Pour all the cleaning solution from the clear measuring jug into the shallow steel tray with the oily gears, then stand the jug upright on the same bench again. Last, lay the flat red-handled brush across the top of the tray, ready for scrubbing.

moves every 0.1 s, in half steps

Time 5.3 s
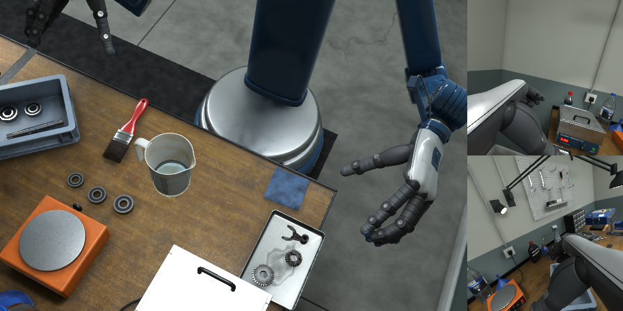C559 R422709438495560421401487497136t521485675i530648677m506649678r482650673l460647646e438770550 L577720354424561476492528596136t521515675i530352677m506351678r482350673l460353646e657768472

R501502503 L501500503
R502506501498496499500
R506512496497492497500
R510522491496484494500
R515532485492476492500
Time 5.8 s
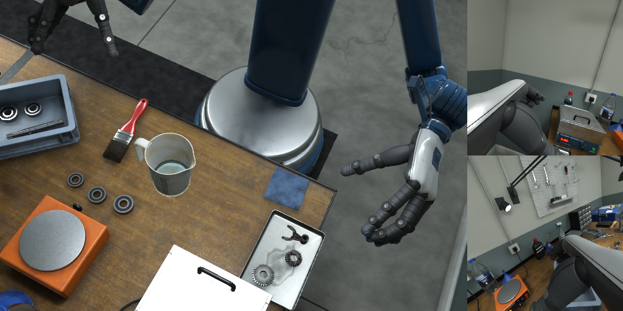C559 R425712436503559419401490488136t521484675i530648677m506649678r482650673l460647646e439772553 L578720353424561476492528596136t521515675i530352677m506351678r482350673l460353646e657768472

R520546478491468490500
R525556471488462486500e511516572
R529564467487456484500e505512576
R532568466485454483500e500506574
R532570466485456483500e493500564
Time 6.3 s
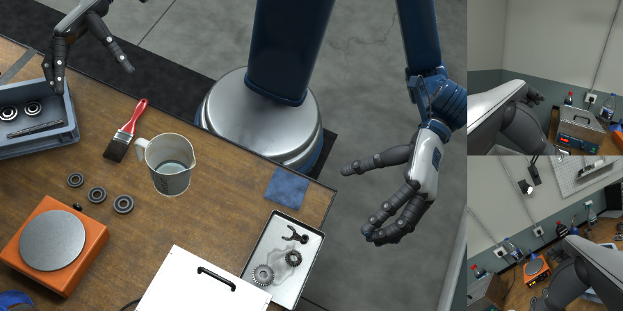C559 R435726427541549423412499453136t521484675i530649677m506649678r482650673l460647646e440775571 L578720354424561476492528596136t521515675i530352677m506351678r482350673l460353646e657768472

R530572465485456483500
R530572465485456485500
R530572465485458483500
R528574464487458484500e477486499
R528576464487458484500e508506466
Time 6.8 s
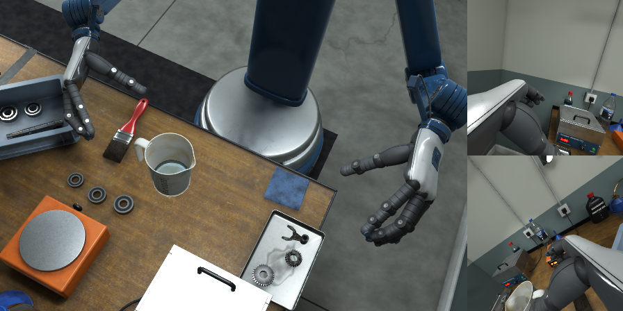C559 R445744418575532442439502421136t521484675i530649677m506649678r482650673l460647646e433770579 L577720354424561476492528596136t521515675i530352677m506351678r482350673l460353646e657767472

R527570466488462486500e526516448
R526560470490470487500
R519544475493478491500
R515534485496484494500
R508518492497492497500
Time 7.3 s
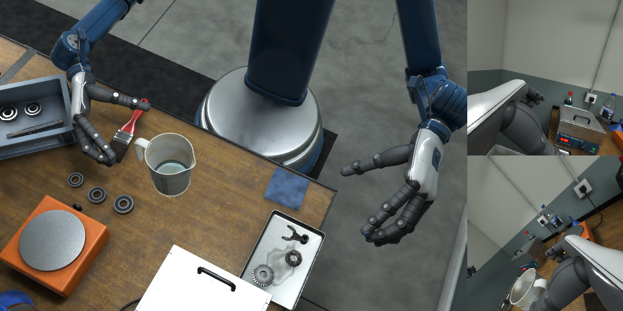C559 R451756412589521460459500409136t521484675i530649677m506649678r482650673l460647646e438773567 L578720353424561476492528596136t521515675i530352677m506351678r482350673l460353646e657767472

R504508500498496499500 L498500504
hold
hold
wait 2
L501500503
R500502504
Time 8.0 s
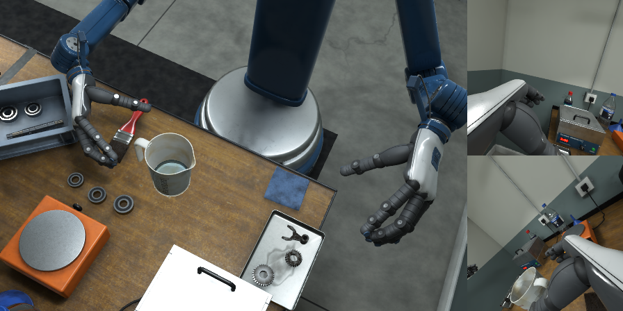C559 R451756412590521461460500408136t521484675i530649677m506649678r482650673l460647646e438773566 L577720354424561476492528596136t521515675i530352677m506351678r482350673l460353646e657768472

hold
hold
hold
R510510498t500503501i500497501m500496500r500497500l500498501
R521520491t500505501i500495501m500495500r500495500l500497502
R537532483m500495500r500495500
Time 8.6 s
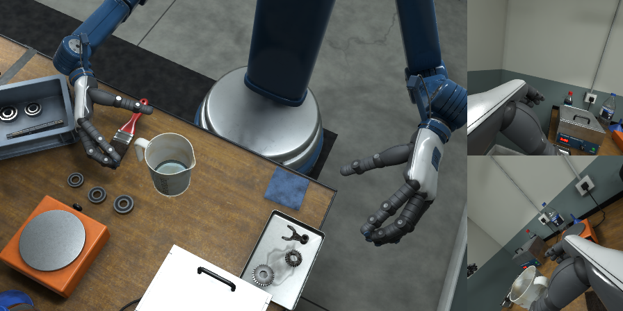C559 R453758411590521461460500408136t521487676i530645678m506646678r482647673l460645647e440774566 L577720354424561476492528596136t521515675i530352677m506351678r482350673l460353646e657767472

R548540479t500504501i500497501r500497500l500498501
R556544476t500511502i500493501m500495500
R554544475t500501500i500499500m500499500
R553536477t500497499
R548530479
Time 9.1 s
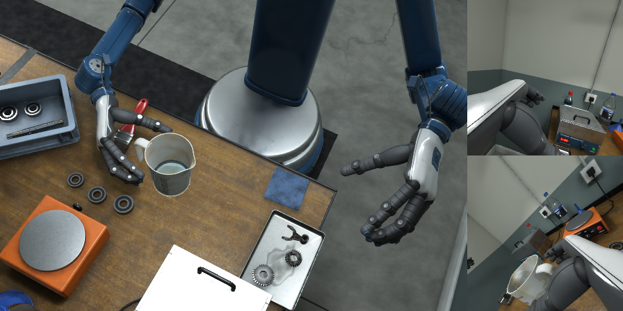C559 R467768404590520461460500408128t521493677i530641679m506642678r482644673l460643648e448778562 L578720354424561476492528596136t521515675i530352677m506351678r482350673l460353646e657767472

R543520481
R537516483
R532510485
R525508491
R514504497
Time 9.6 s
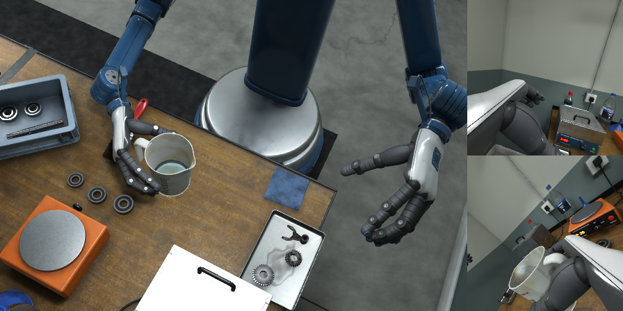C559 R476772399590520461460500408131t521490676i530642678m506642678r482644673l460643648e454779558 L578720354424561476492528596136t521515675i530352677m506351678r482350673l460353646e657767472

hold
R499500502
hold
R499500502t500503500i500499500m500498500r500498500l500503498
Rt500506500i500496500m500495500r500495500l500501500
Rt500509500i500493500m500492500r500492500l500497502
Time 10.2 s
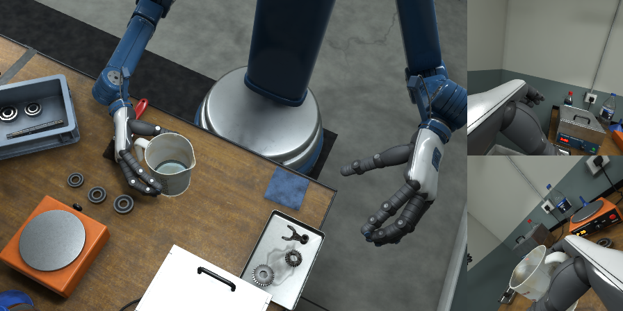C559 R477772399590521461460500408125t522494677i530640678m506640678r482641673l460645647e454779558 L578720354424561476492528596136t521515675i530352677m506351678r482350673l460353646e657767472

Rt500510500i500491500m500490500r500490500l500494504
Rt500510500i500490500m500489500r500490500l501494503
Rt500510500i500490500m500489500r500490500l501494503
Rt500508501i500499500m500499500r500497500l500493503
Rt501525501i500493501m500497500l500493503
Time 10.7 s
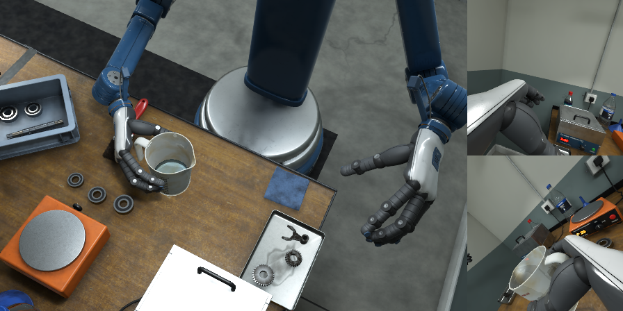C559 R477772399590521461460500408107t522501676i530630678m506629678r482628673l461635652e454779558 L578720354424561476492528596136t521515675i530352677m506351678r482350673l460353646e657768472

Rt502542498i499485501m500493500r500498500
Rt502544496i499479501m500488499r500494500
Ri499477501m500486499 L502500501
R499500502r500493500l500499500 L515500495
R499496502 L531500489
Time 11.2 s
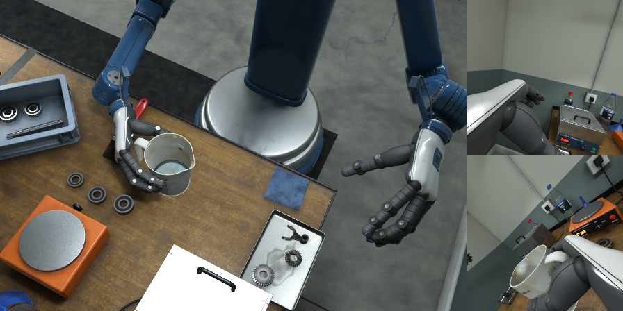C559 R477772399590521461460500408104t523506677i529632678m505631678r482629672l461630654e454779558 L579720353424561476492528596136t521515675i530352677m506351678r482350673l460353646e658767472

R499482502t500542495 L547500481
R503464499 L557500474
R517448485501500503500 L562500472
R537442470503500508500 L564500472
R558450450505498513500 L563500474
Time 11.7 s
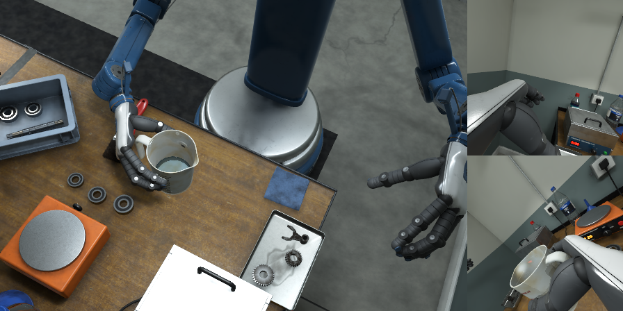C559 R480762395589523461460500408104t522506677i529632678m505631678r482629672l461629654e452778554 L593720346424561476492528596136t521515675i530352677m506351678r482350673l460353646e665763472

R574468438508498516500 L561500473
R581478430509500519500 L549500477
R582482428511500526500e498468406 L537500485
R581486430514500534500e473448398 L518500494
R579490431519502538500e456428388 L504500502
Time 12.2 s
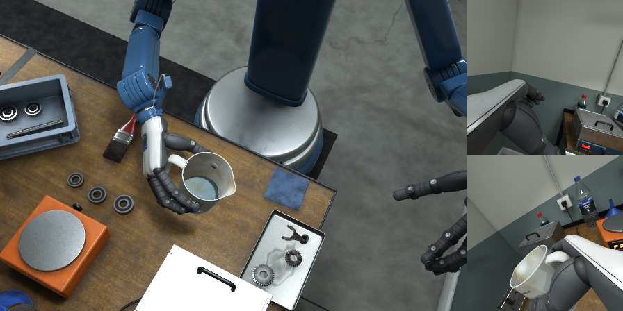C559 R501758377583544466461502408104t522506677i529632678m505631678r482629672l461629654e451770531 L605720340424561476492528596136t521515675i530352677m506351678r482350673l460353646e669760470

R575494436520502541500e471422384
R569498440519500543500e505428385
R559500451517500537500e528442397
R549500462513500531500e533452416
R532500475510500524500e527462440 L500498504
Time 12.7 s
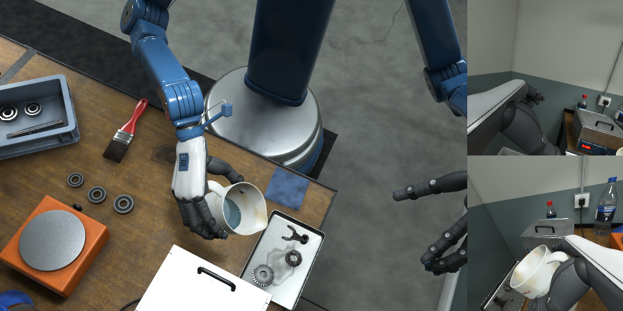C559 R518760363563574476460504408104t522506677i529632678m505631678r482629672l461629654e452754505 L605721340424561476492528596136t521515675i530352677m506351678r482350673l460353646e669760471

R520496484506500516500e520472458
R509498495e509484478
hold
hold
hold
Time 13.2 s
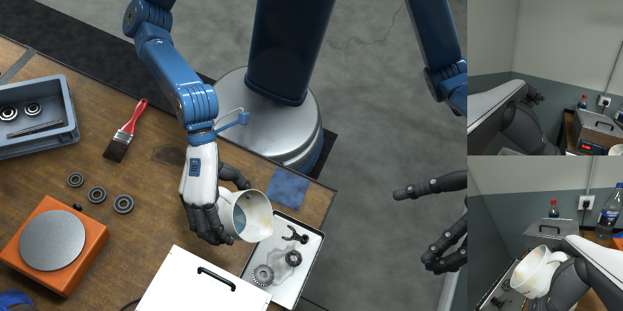C559 R520760360558579478460504409104t522506677i529632678m505631678r482629672l461629654e454751500 L604720340424561476492528596136t521515675i530352677m506351678r482350673l460353646e669760471

R498498504499500502500
Rt500542496i501477501r501493500
L498500506
hold
hold
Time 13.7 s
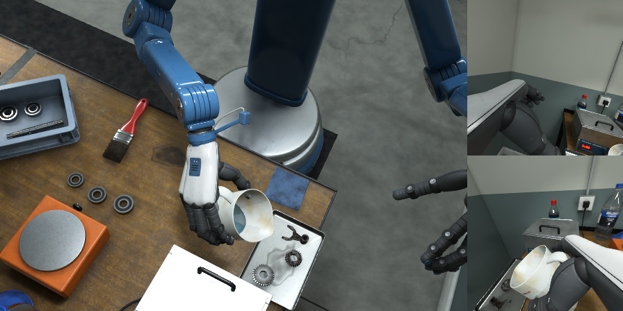C559 R520760360557579478460503409104t521506677i530631678m505631678r482629672l461629654e454751500 L604720340424561476492528596136t521515675i530352677m506351678r482350673l460353646e669760471

L500500504
hold
hold
R503498503502500505500
R504498506504502512500
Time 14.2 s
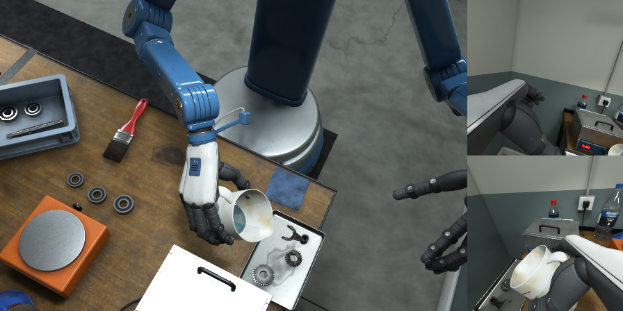C559 R520760361556580478460503409104t521506677i530631678m505631678r482629672l461629654e454751499 L605720341424561476492528596136t521515675i530352677m506351678r482350673l460353646e669760471

R507498505507502520500
R509504504510500528500
R511508500514500530500
R512512498514500530500
R507512499513500527500
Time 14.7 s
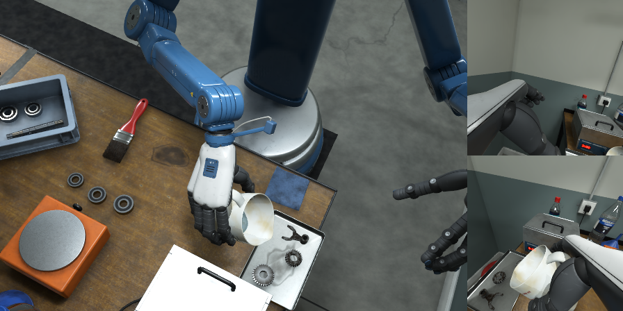C559 R522763361537592485458502409104t521506677i530631678m506631678r482629672l461629654e458744491 L605721341424561476492528596136t521515675i530352677m506351678r482350673l460353646e669760471

R507510499511500524500
R507508499511500520500
R509508499508498516500 L498498504
R506504500505498513500e508470475
R504504502504500510500e499468478
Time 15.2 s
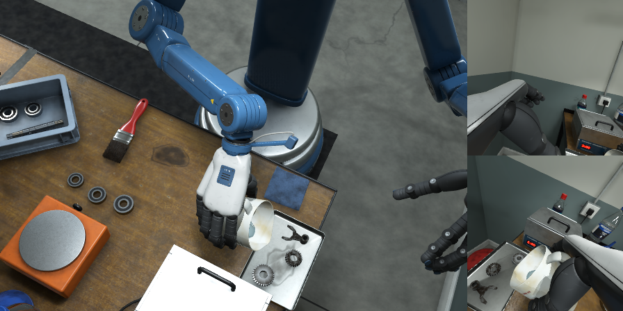C559 R523766360521598494458503409104t521506677i530631678m506631678r482629672l461629654e462737484 L605720341424561476492528596136t521515675i530352677m506351678r482350673l460353646e669760471

R502500501503500508500e499466478
R504502502503500508500e500470480
R503500499503500508500e501470481
R504500502502500505500e501474483
R502498501502500505500e498470484
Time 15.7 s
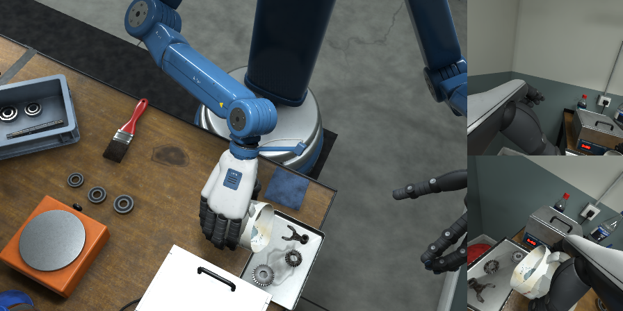C559 R524767360514599497458503409104t521506677i530631678m506631678r482629672l461629654e461730480 L605720341424561476492528596136t521515675i530352677m506351678r482350673l460353646e669760471

R502498501502500505500e499470482
R502498501502500505500e501472483
R504498502502500505500e502472484
R502498501502500505500e504470484
R502498501502500505500e504470484
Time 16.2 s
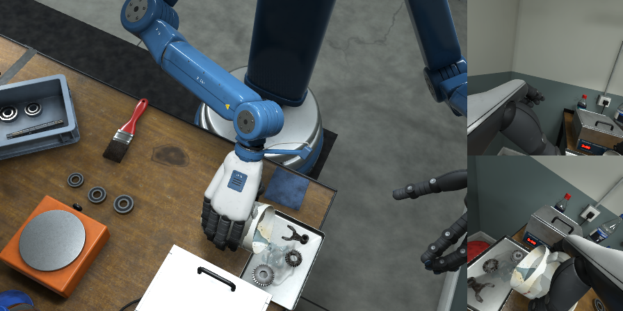C559 R525767359509600499457503410104t521506677i530631678m506631678r482629672l461629654e460723476 L604720341424561476492528596136t521515675i530352677m506351678r482350673l460353646e669760471

R504498502502500505500e504472484
R504496502502500505500e505470483
R502496501504500506500e507468483
R502496501504500506500e509470484
R502498501502500505500e511472483
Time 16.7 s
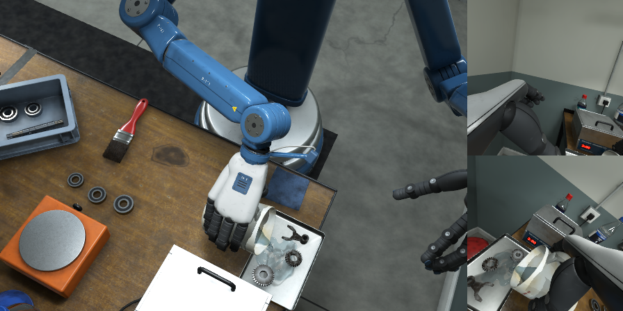C559 R525768359505600502457503410104t521506677i530631678m506631678r482629672l461629654e461716473 L604720341424561476492528596136t521515675i530352677m506351678r482350673l460353646e669760471

R502496501502500505500e511472485
R502494501502500505500e511470485
R504494502504500506500e513468484
R504494500503500508500e518468484
R506494500503500508500e520468484
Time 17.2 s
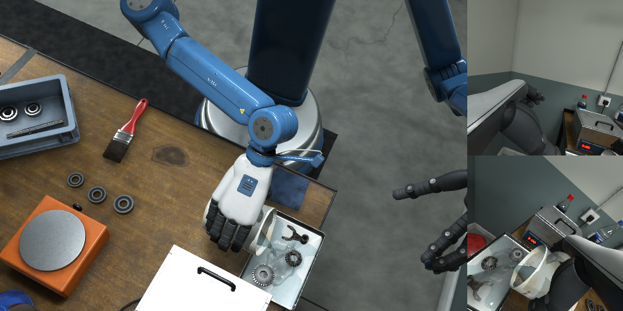C559 R526767359499600504457503410104t521506677i530631678m506631678r482629672l461629654e463709469 L604720341424561476492528596136t521515675i530352677m506351678r482350673l460353646e669760471

R506494500503500508500e520468484
R504494502503500508500e523468481
R506494500505500509500e526468485
R507492499505500509500e530468485
R507494499504500510500t502542496i499477500e535472484
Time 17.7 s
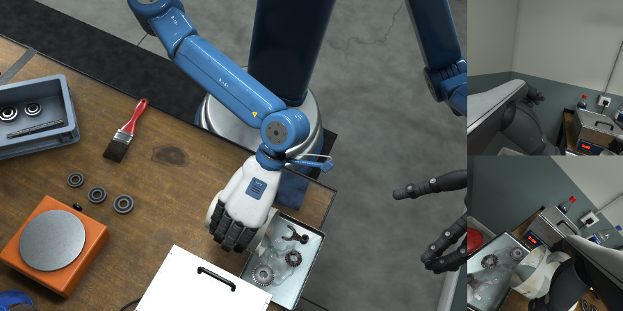C559 R527766358492599508457504410104t521506677i530631678m506631678r482629672l461629654e468702466 L604720341424561476492528596136t521515675i530352677m506351678r482350673l460353646e669760471

R507492499504500510500
R509492499505500513500
R510492498505500513500
R514492497506498516500
R514490497508498518500
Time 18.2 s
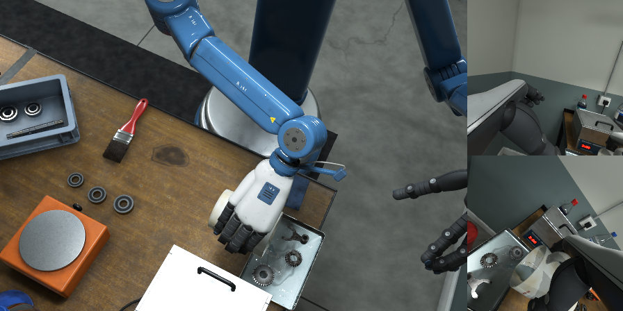C559 R529765357481597513457504410104t522506677i529631678m505631678r482629672l461629654e478697462 L604720341424561476492528596136t521515675i530352677m506351678r482350673l460353646e669760471

R515490495509500519500
R518490494509500519500
R515492495508500518500
R512494498505500515500t499542496
hold
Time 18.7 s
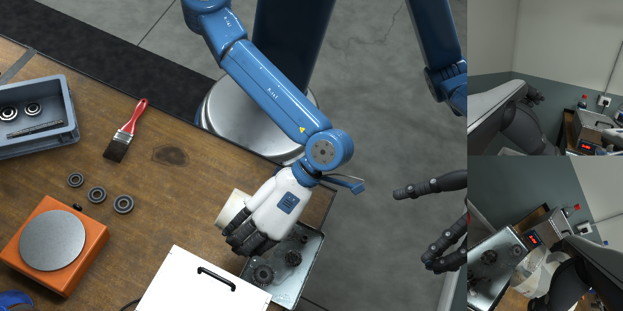C559 R533763355466592521456504410104t522506677i529631678m505631678r482629672l461629654e497693460 L605720341424561476492528596136t521515675i530352677m506351678r482350673l460353646e669760471

hold
hold
hold
hold
hold
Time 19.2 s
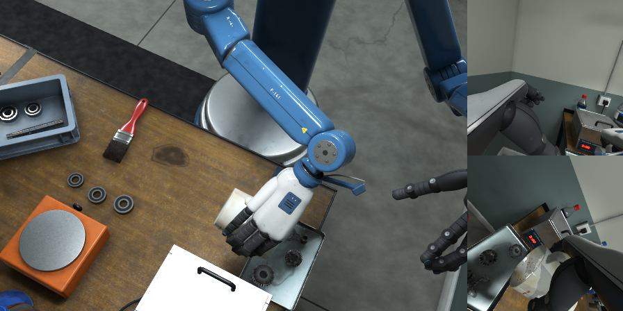C559 R532762355465591521456504410104t522506677i529631678m505631678r482629672l461629654e497693460 L604720341424561476492528596136t521515675i530352677m506351678r482350673l460353646e669760471

hold
hold
hold
hold
hold
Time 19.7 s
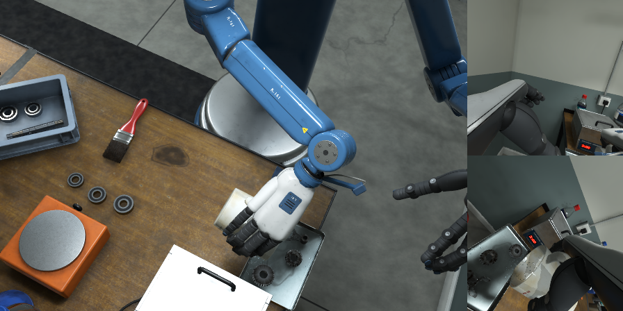C559 R533762355465591521456504410104t522506677i529631678m505631678r482629672l461629654e497693460 L604720341424561476492528596136t521515675i530352677m506351678r482350673l460353646e669760471

hold
hold
hold
hold
hold
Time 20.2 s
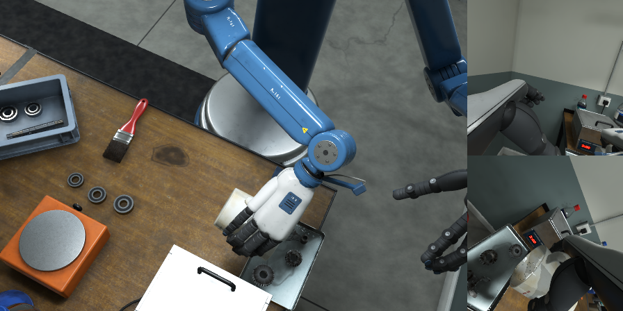C559 R533762355465591521456504410104t522506677i529631678m505631678r482629672l461629654e497693460 L604720341424561476492528596136t521515675i530352677m506351678r482350673l460353646e669760471

hold
hold
Rt498542496m501487499
hold
hold
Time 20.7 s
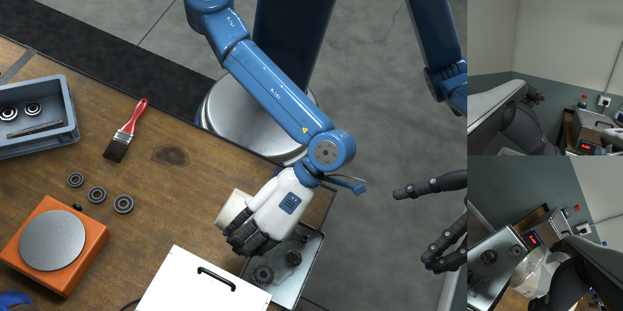C559 R533762355465591521456504410104t521506677i529631678m506631678r482629672l461629654e497693460 L604720341424561476492528596136t521515675i530352677m506351678r482350673l460353646e669760471

R496498505497500497500
R491498507496500490500
R483500510492500482500
R476500511489500474500
R470500514484500465500e388524518
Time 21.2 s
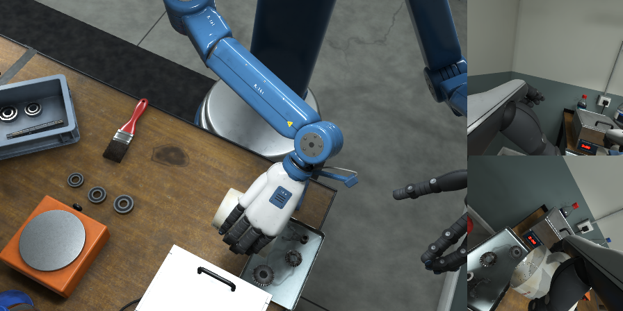C559 R531763356476596516457504410104t521505677i529631678m506631678r482629672l461629654e483695461 L605720341424561476492528596136t521515675i530352677m506351678r482350673l460353646e669760471

R465500516483500458500e374522527
R459498520481502453500e364528541
R454492522478502449500e358532555
R451486529475500446500e355542572
R449480535476500444500e363556588
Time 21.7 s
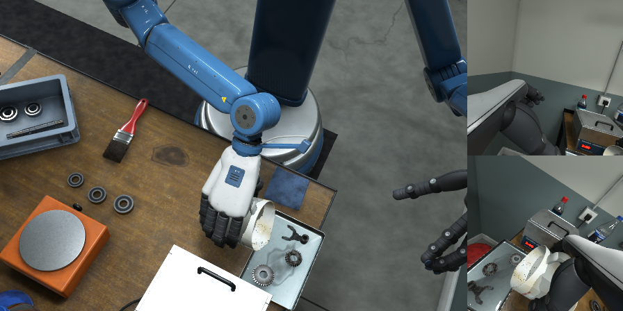C559 R523761360516599496458503409104t520505677i529631678m506631678r482629672l461629654e446703474 L605720341424561476492528596136t521515675i530352677m506351678r482350673l460353646e669760471

R448482541476500442500e378570599
R445484542474500443500t501542496i500478501e392574609
R436488549474500443500
R424494562474500443500
R410506575474500443500
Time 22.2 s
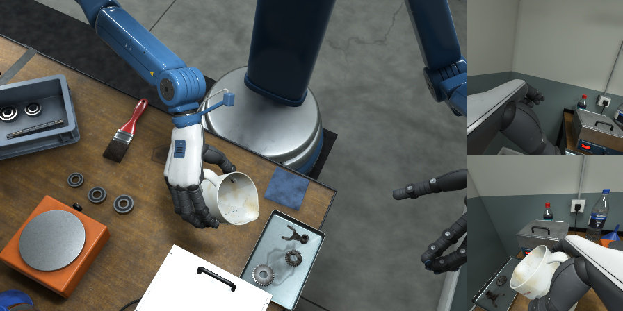C559 R510756370560576476460502408104t520506677i530631678m506631678r482629672l461629654e418723504 L605720341424561476492528596136t521515675i530352677m506351678r482350673l460353646e669760471

R402514585474500443500e421562662
R397520591475500446500e427536658
R399522590477500451500e434504637
R420520573483500463500e447480595
R442518551487500473500
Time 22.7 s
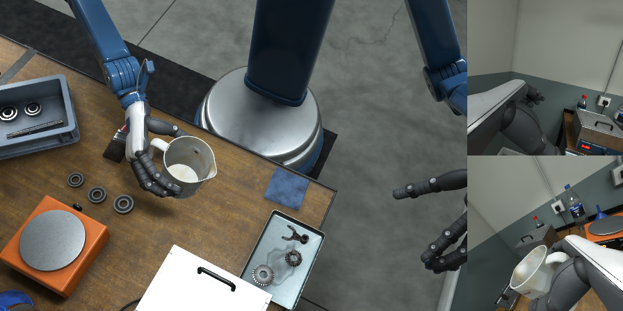C559 R487758391585538464461500408104t520506677i530631678m506631678r482629672l461629654e400730542 L604720341424561476492528596136t521515675i530352677m506351678r482350673l460353646e669760471

R458516539490500478500t502542496
R457520534491500481500
R463534532494500484500e466420483
R471550527496500490500e485456483
R490552518e500486480 L500500504
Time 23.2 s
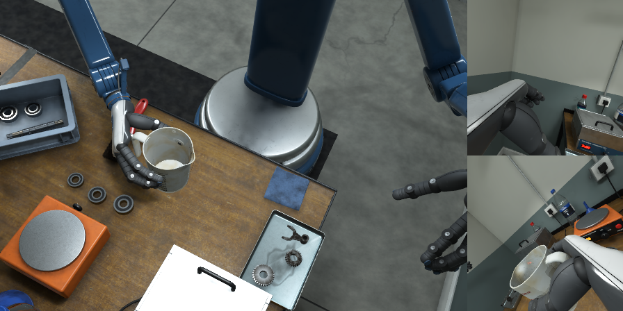C559 R477766399590521461460500408104t521506677i530631678m506631678r482629672l461630654e392717544 L604720341424561476492528596136t521515675i530352677m506351678r482350673l460353646e669760471

R500536506e504496480
R504526502e505502487 L501500503
R501518503
R498510504
hold
